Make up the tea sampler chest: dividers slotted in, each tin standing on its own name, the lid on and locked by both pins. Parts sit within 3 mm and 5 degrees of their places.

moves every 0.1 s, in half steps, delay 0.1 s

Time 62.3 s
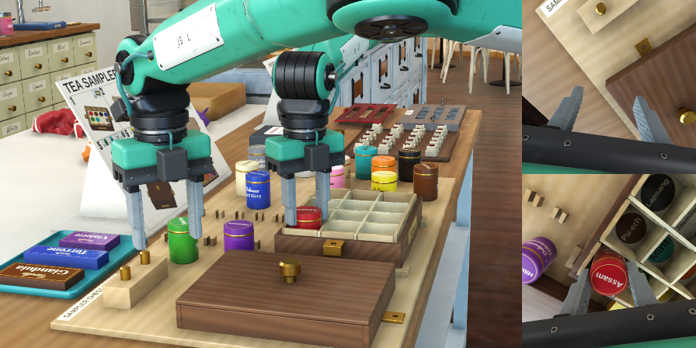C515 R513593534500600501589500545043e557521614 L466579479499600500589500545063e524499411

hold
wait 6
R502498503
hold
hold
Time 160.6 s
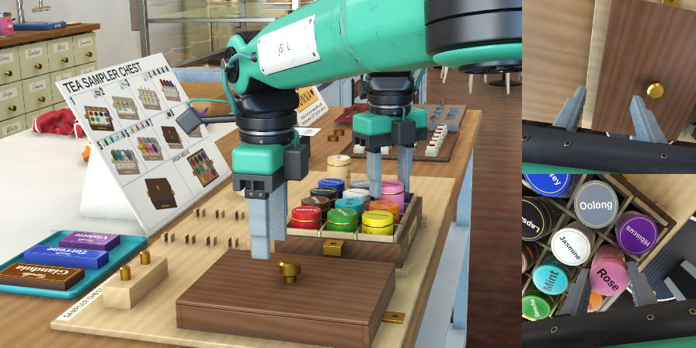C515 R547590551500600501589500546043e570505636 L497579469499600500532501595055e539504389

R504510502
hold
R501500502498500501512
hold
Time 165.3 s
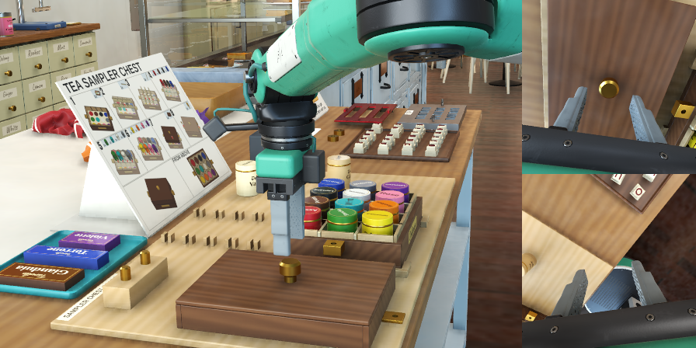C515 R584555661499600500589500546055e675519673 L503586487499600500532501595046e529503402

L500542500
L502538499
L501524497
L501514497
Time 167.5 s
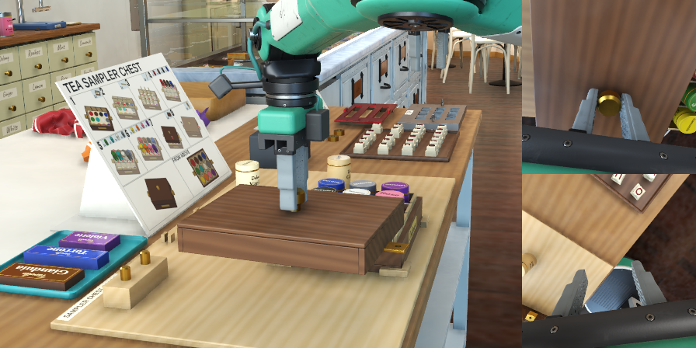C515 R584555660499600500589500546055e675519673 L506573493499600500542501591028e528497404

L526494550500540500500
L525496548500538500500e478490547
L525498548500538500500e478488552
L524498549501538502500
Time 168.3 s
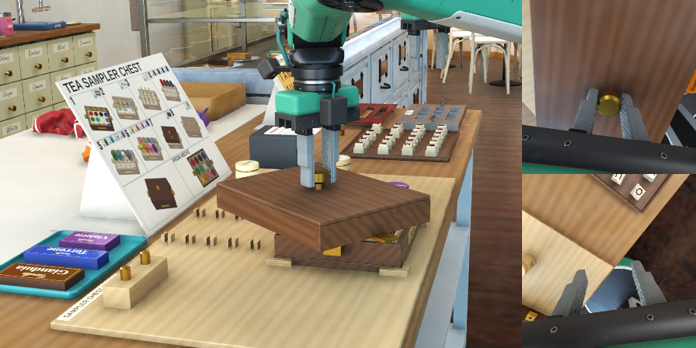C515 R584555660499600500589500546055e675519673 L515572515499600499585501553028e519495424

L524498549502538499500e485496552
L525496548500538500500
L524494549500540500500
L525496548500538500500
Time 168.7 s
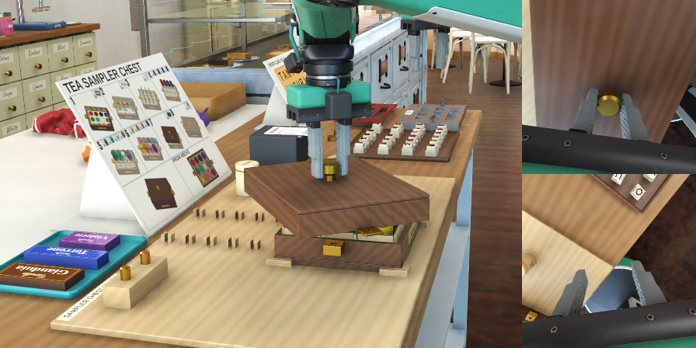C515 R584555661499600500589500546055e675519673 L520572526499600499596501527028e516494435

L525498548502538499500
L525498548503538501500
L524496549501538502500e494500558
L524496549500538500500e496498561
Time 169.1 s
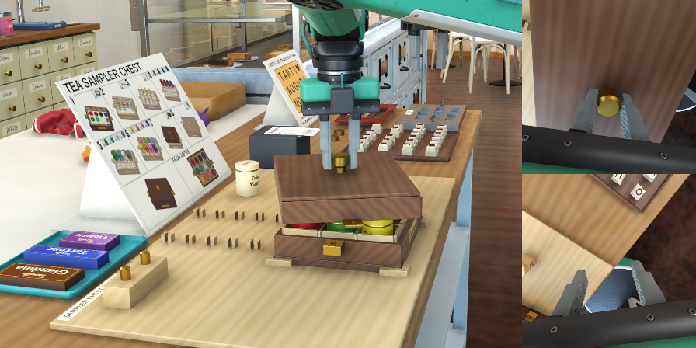C515 R584555661500600500589500546055e675519673 L525572536499600500600501499028e514495445

L525498551500538500500
L523508545502534499500
L522520538502528499500
L514528522500516500500
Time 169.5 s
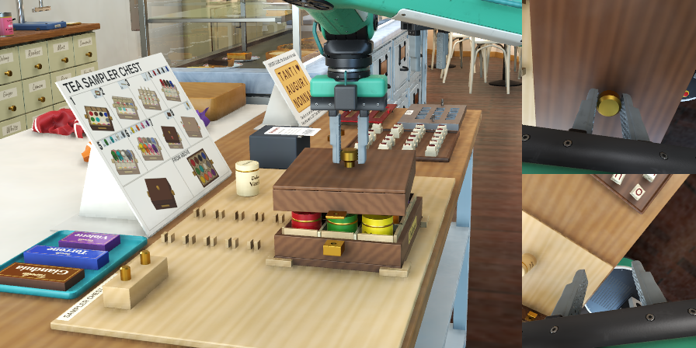C515 R584556661499600500589500546055e675519673 L529574547500600499596500473028e513496457

L507528507
L502520499
L501508497
L501500497
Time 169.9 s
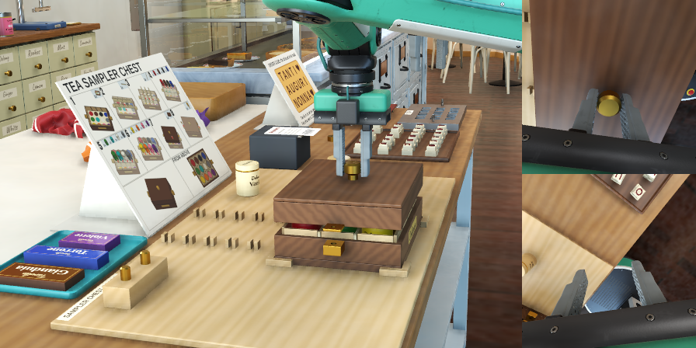C515 R584555660499600500589500546055e675519673 L531580549499600499595500469028e512500462

hold
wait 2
L502504499
L502510499501500502500
L501516497
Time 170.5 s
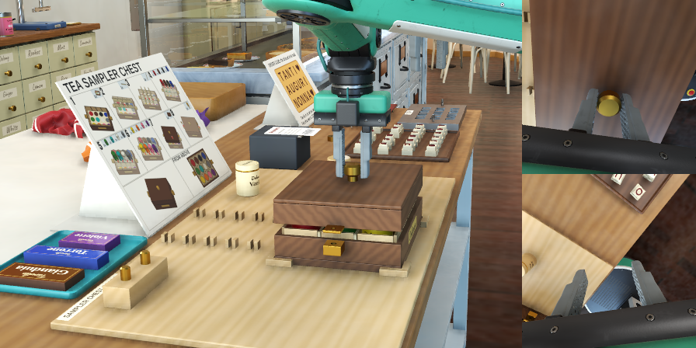C515 R584555661499600500589500546055e675519673 L531580549499600499595501469028e512500462

L502516496e499508506
L502512496e500504507
L501506497e499502503
Le500502504
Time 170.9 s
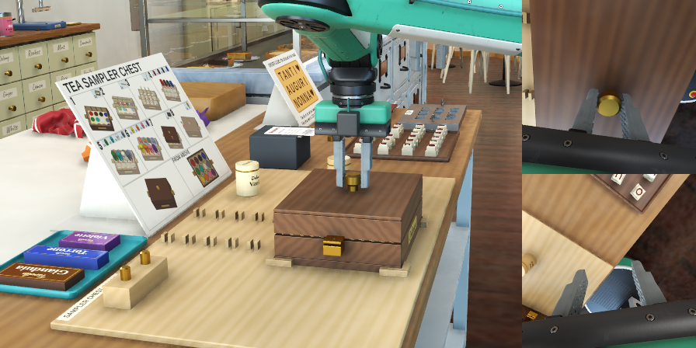C515 R584555660499600500589500546055e675519673 L531584549499600499595501469028e511502463

hold
hold
hold
L502500499500500500516
hold
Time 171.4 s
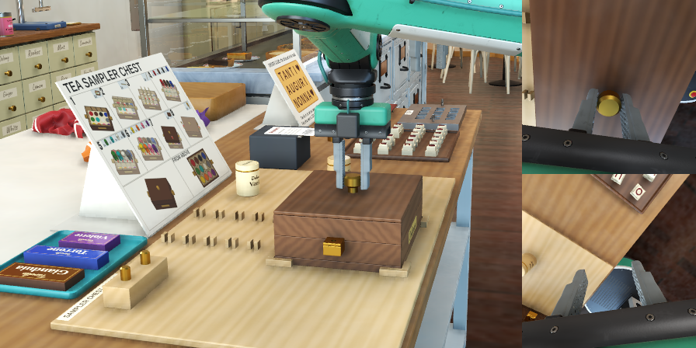C515 R584555661499600500589500546055e675519673 L530584549499600499595501469028e511502463

hold
hold
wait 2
L501482497
L497464495
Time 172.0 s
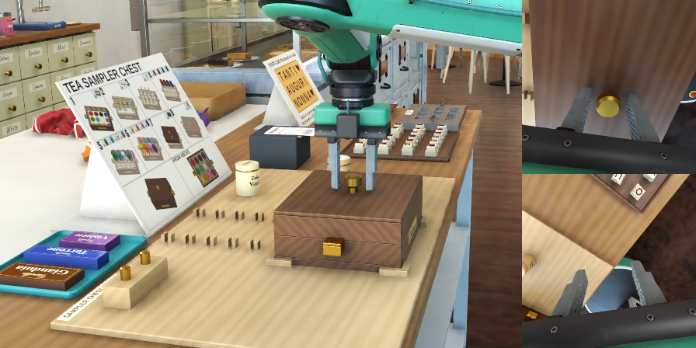C515 R584555660499600500589500546055e675519673 L531585549499600499595501469044e511502463

L480446487
L456444475
L426460464e503486448
L409484456500500500497e501502445
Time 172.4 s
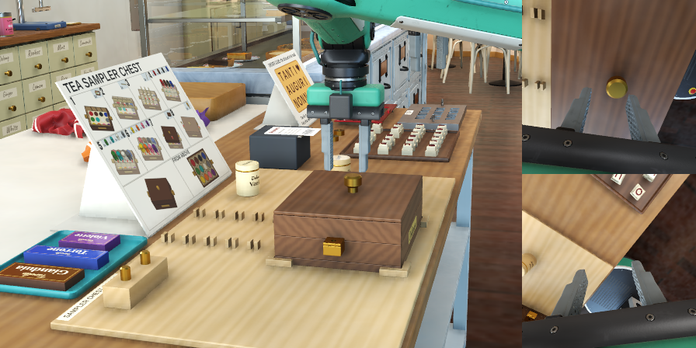C515 R584555661499600500589501546055e675519673 L526575547499600499595501469044e512498458

L401498451e500512448
L398502450e501514452
L398500450e501516457
L399498452e502512466
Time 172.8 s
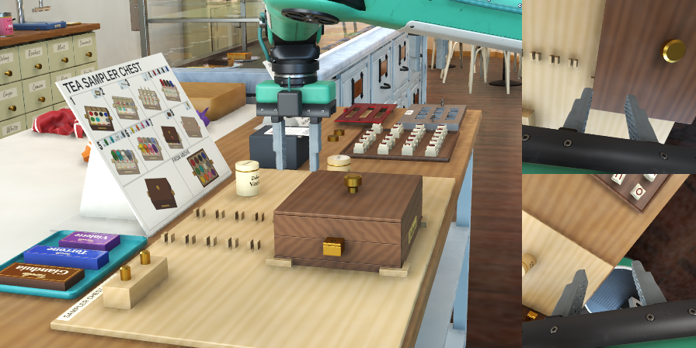C515 R584555660499600500589500546055e675519673 L506574538499600499595500469041e513499447

L398498450501500502500e503510470
L398500450501500502497
L397500449
L398500450500500500500
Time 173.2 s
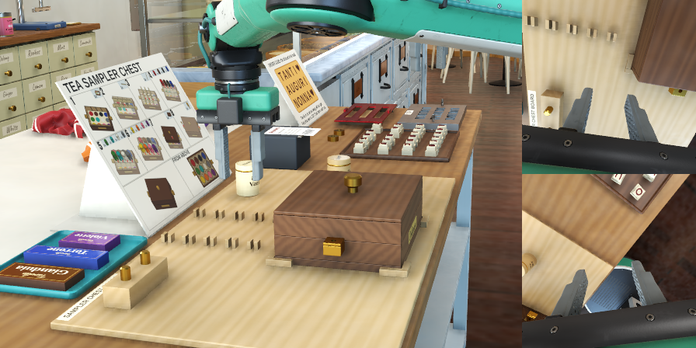C515 R584555661499600500589501546055e675519673 L485573528499600500595501469038e513502440

L398502450e497516502
L401506451e495516510
L411524456e493524516
L428542465
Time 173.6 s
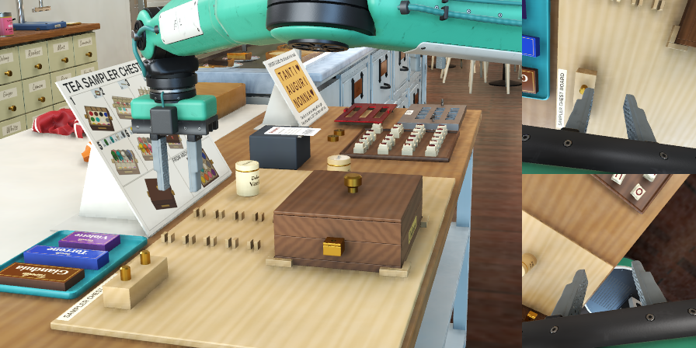C515 R584555660499600500589500546055e675519673 L463574518500600500595500469038e513505439

L456544478
L482536490
L498522497
L502512499
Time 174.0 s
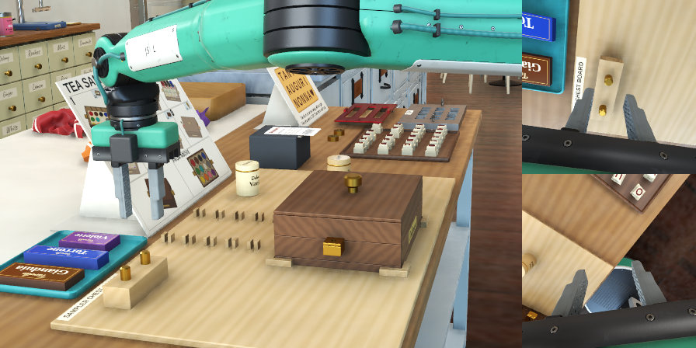C515 R584555660499600500589500546055e675519673 L453582513500600500595500469038e511511441

hold
hold
hold
L501512497500500500496
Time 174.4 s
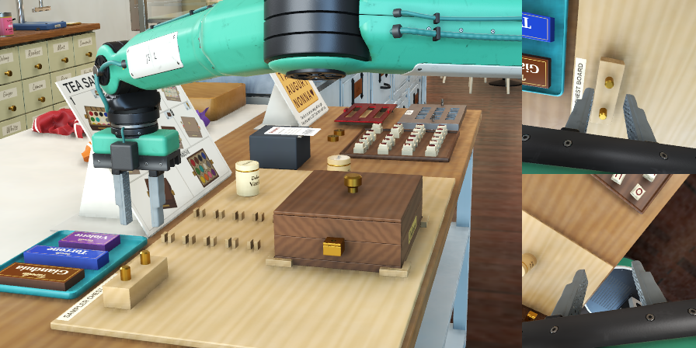C515 R584555661499600500589500546055e675519673 L453584513500600500595500469038e511512441

L501528497500500500491
L503548498
L503556498e496528512
L501550497501502502500e496524512
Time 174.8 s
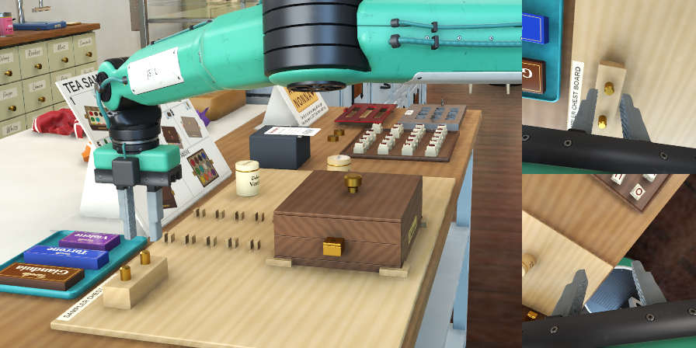C515 R584555661499600500589500546055e675519673 L453591513500600500595500469029e511515442

L501532497e496518509
L502518496e499510506
L503508498
hold
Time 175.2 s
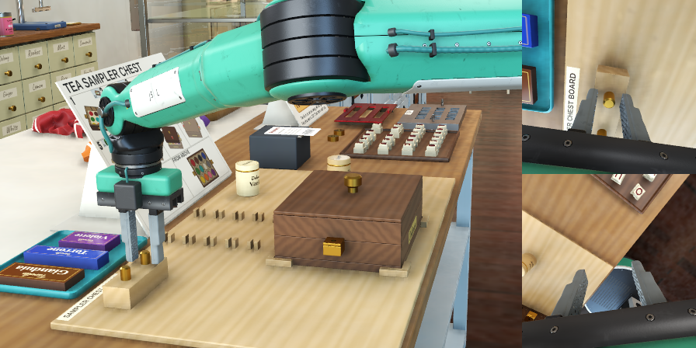C515 R584556660499600500589500546055e675519673 L453598512499600500595501468029e511518443

hold
L501498497500500500471
hold
hold
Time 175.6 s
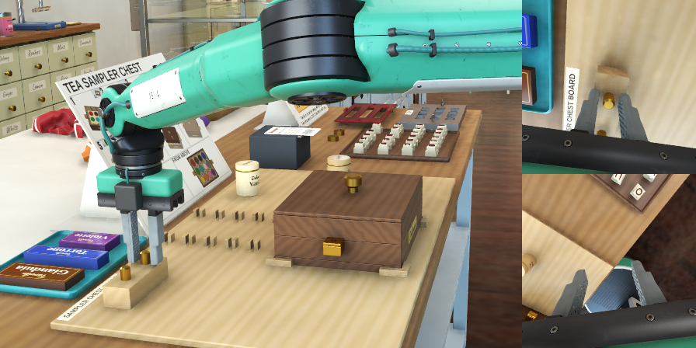C515 R584555661499600500589500546055e675519673 L453598513499600500595501468015e511518443

hold
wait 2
L501480497
L502460499
L504428502
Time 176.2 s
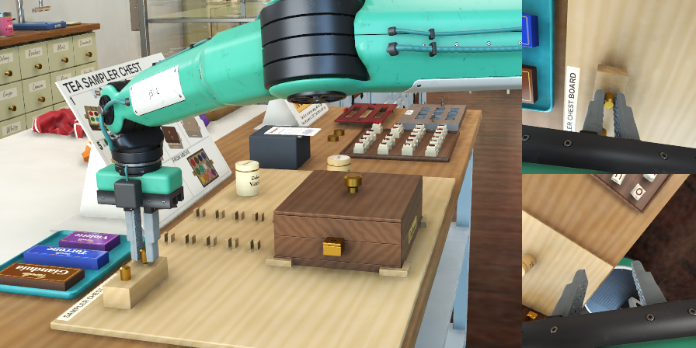C515 R584555661500600500589500546055e675519673 L453596513499600500595501468013e511518443

L513408506
L534404524e504450500
L559420541e502454511
L578452557e502464518
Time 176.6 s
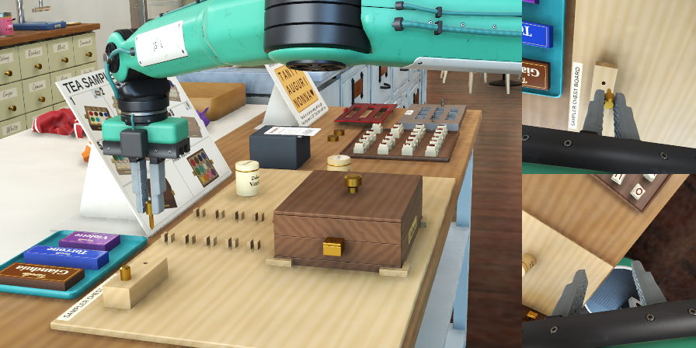C515 R584555660499600500589500546055e675519673 L457578516499600500595501468013e512510441

L587478564
L592492568
L592496568
L595498568e497488544
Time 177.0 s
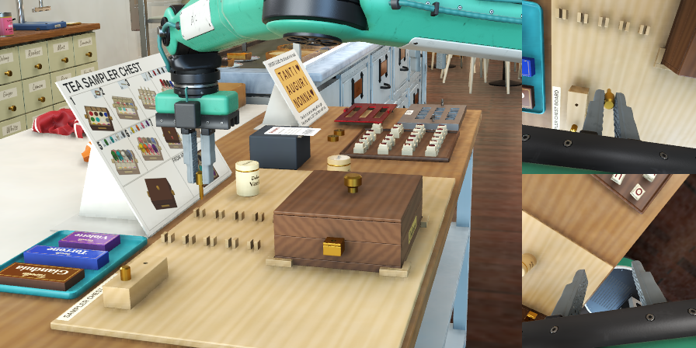C515 R584556661500600500589500546055e675519673 L475574530499600499595501468013e512504444

L595498568
L592496568
L592498568
L592498568e502492563
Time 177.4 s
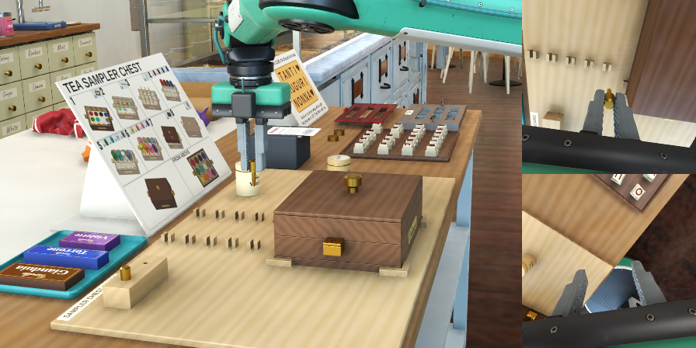C515 R584555661499600500589500546055e675519673 L494574545498600500595501468013e512502453

L594498567e504490566
L594498567e506492570
L592498568e508496573
L595498568e512496580
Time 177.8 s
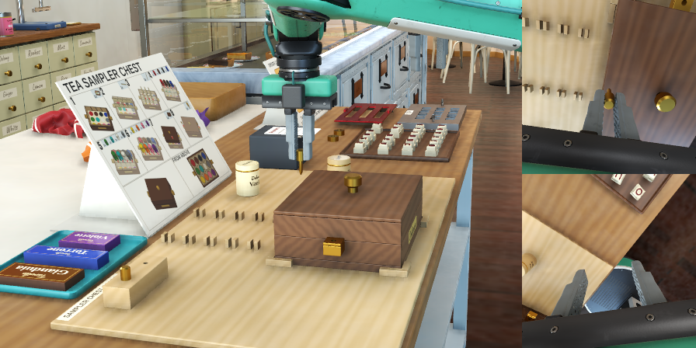C515 R584555661499600500589500546055e675519673 L513574559499600500595501468013e512500466

L593496569e516496582
L592496568e520500584
L590502564e523500582
L574526550
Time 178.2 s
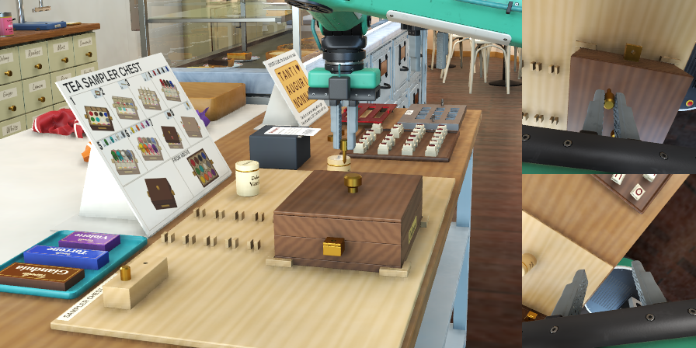C515 R584556661500600500589500546055e675519673 L532574575499600500595501468013e515498483

L551548536
L527552516
L509540504
L502524499
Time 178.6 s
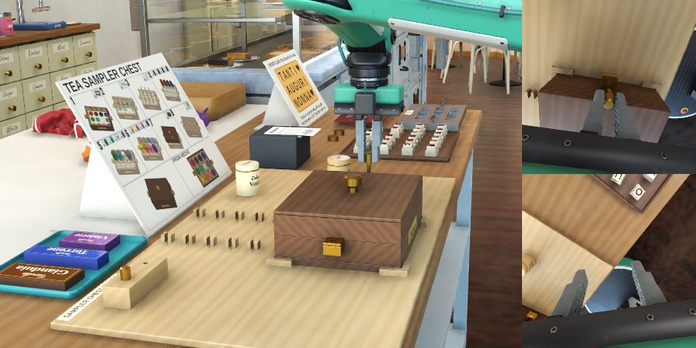C515 R584556661499600500589500546055e674519673 L541583581499600500595501468013e518503495

L501512497500498500500
hold
hold
L501498497
hold
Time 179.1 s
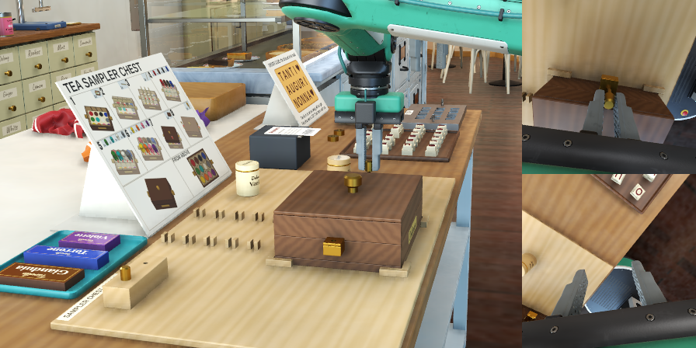C515 R584555661499600500589500546055e675519673 L541586581499600500595501469013e518505495

L501500497
L501506497
L501514497500502500500
L501518497
L501522497e500510504
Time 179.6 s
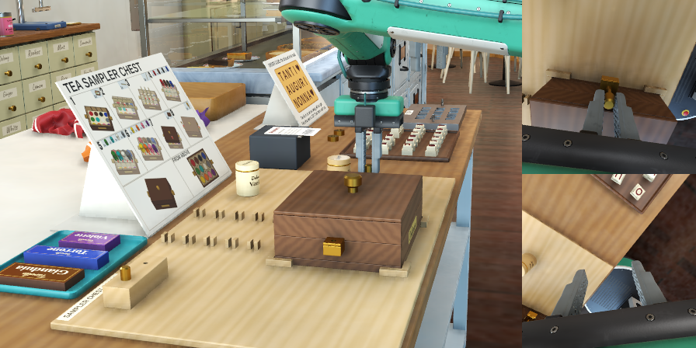C515 R584555661499600500589500546055e675519673 L541587581499600500595501468013e518506495

L502524499
L502524499
L501518497
L501510497
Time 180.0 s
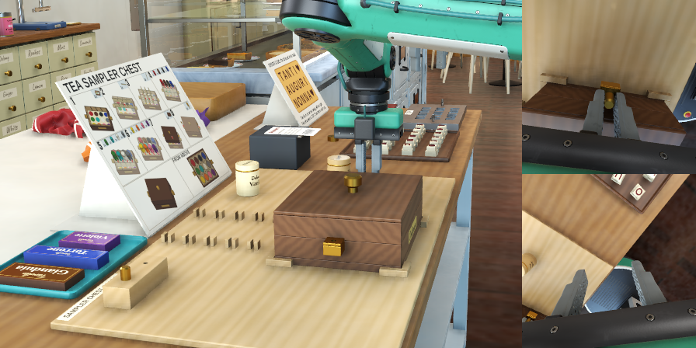C515 R584555661499600500589500546055e675519673 L541593581499600499595501468013e518508496

hold
hold
hold
L503502498500500500513
hold
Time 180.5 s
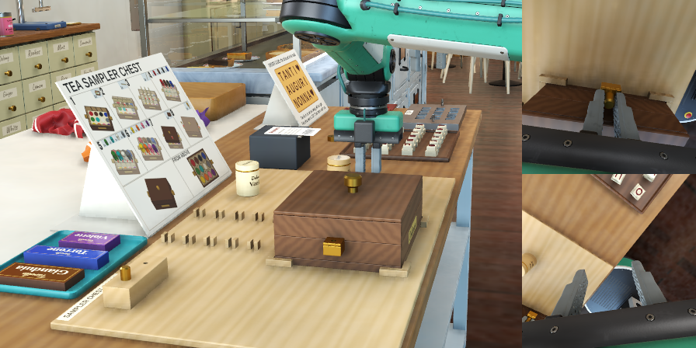C515 R584555660499600500589500546055e675519673 L541594581499600500595501468013e518509496

L502500499
hold
hold
hold
L501482497
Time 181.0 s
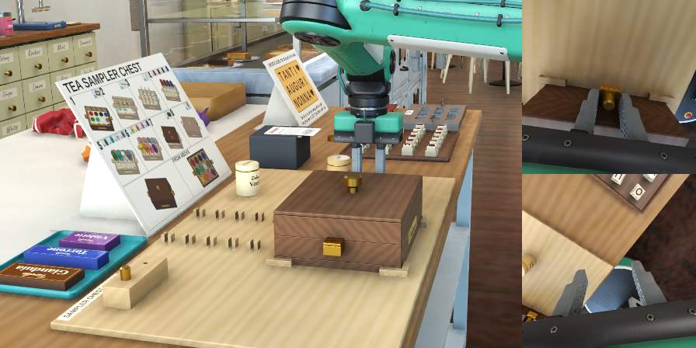C515 R584555661499600500589500546055e675519673 L541594581499600499595501468026e518509497

L501460497
L501430497e503462493
L496410493e503450486
L475414475e496452463
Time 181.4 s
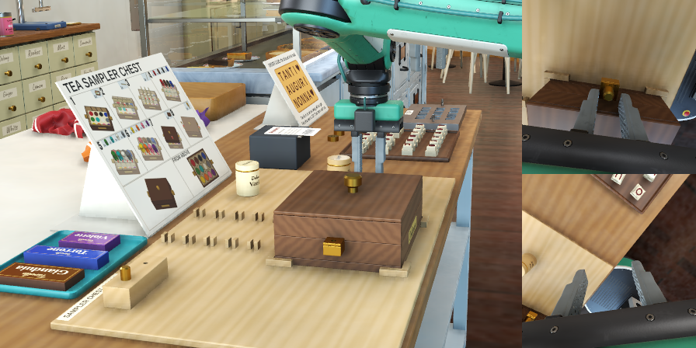C515 R584555661499600500589500546055e675519673 L541587581499600499595501468026e518505495

L450438454500500500503
L429466436
L420488425
L416498423e480504416
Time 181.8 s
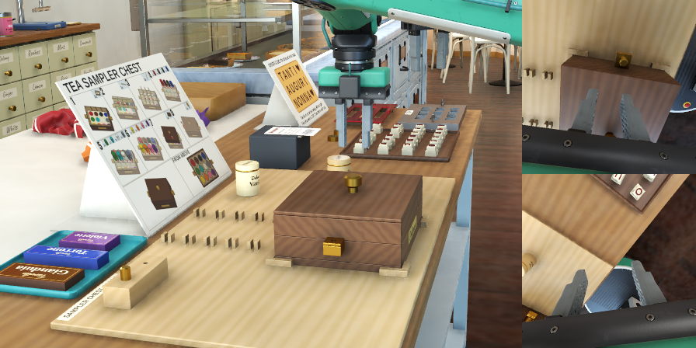C515 R584555660499600500589500546055e674519674 L532574574499600500595501468029e516498484

L416500423e485504420
L416498423e489504422
L416500423500500500503e492508423
L415500424e495508428
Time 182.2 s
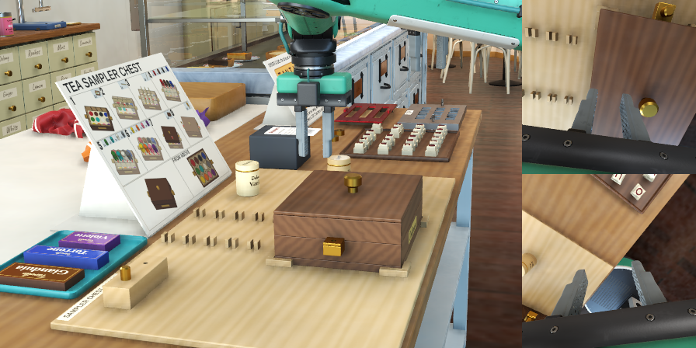C515 R584555661499600500589501546055e675519673 L515574558499600500595501468029e512499466

L416500423e498510433
L416498423e500510436
L416498423e502510442
L415498424e502514447
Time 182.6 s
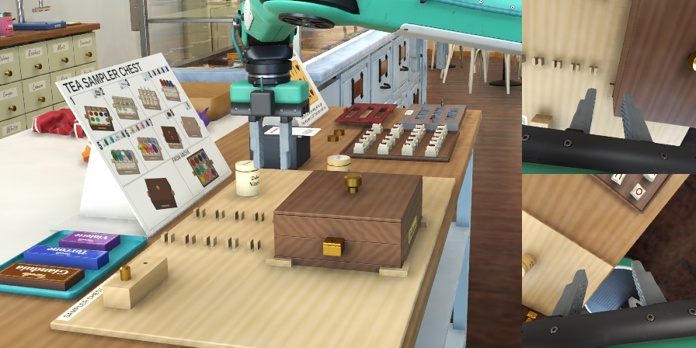C515 R584556660499600500589500546055e675519673 L497574542499600500595500468032e512501451

L413500422500498500503e504512450
L415500421e504512457
L416500423e504514462
L417500424e504514469
